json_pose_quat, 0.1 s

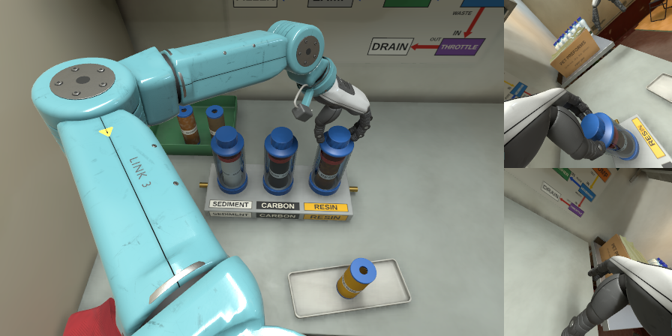R 460 -105 258, 0 0 -100, 100 0 0, 96, tips 15 -12 123, 21 106 124, 4 106 125. L 490 331 220, 0 0 -100, -65 76 0, 51, tips 15 -13 124, 21 -80 126, 4 -80 125. Base. Camera 71 256 671, 48 32 -82, 53 -85 -2
{"right": {"position": [0.460, -0.105, 0.258], "rotation": [0.000, -0.707, -0.707, 0.000], "gripper": 0.096, "thumb": [0.015, -0.012, 0.123], "index": [0.021, 0.106, 0.124], "middle": [0.004, 0.106, 0.125]}, "left": {"position": [0.490, 0.331, 0.220], "rotation": [0.001, 0.344, -0.939, 0.000], "gripper": 0.051, "thumb": [0.015, -0.013, 0.124], "index": [0.021, -0.080, 0.126], "middle": [0.004, -0.080, 0.125]}, "base": [0.000, 0.000, 0.000]}

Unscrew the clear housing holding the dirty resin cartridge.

{"left": {"position": [0.490, 0.330, 0.220], "rotation": [0.001, 0.141, -0.990, 0.000]}}
